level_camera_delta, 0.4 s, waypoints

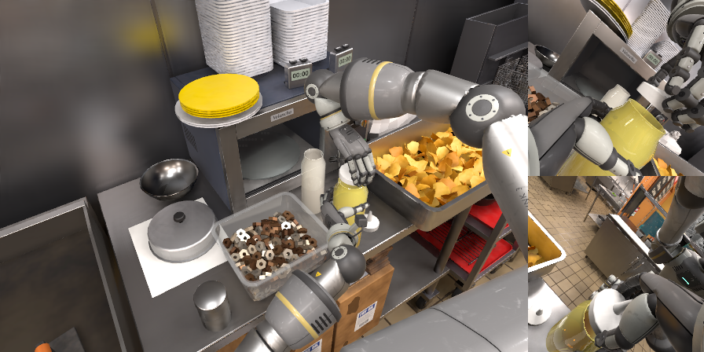R 167 497 599, 0 100 0, 62 0 -79, 61, tips 13 6 105, 18 79 105, 3 79 105, -10 74 102, -23 75 92. L 161 578 598, 65 14 75, 76 0 -65, 74, tips 12 6 104, 18 -80 105, 4 -80 106, -10 -80 102, -24 -76 91. Camera 741, -5 64 77, 100 7 0

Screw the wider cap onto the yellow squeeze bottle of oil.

R499508501500500500485t502534493i499474498m500491499r500499500l500500500 L500499500500500500485t502460500i499522500m500511500r500507501l499500500
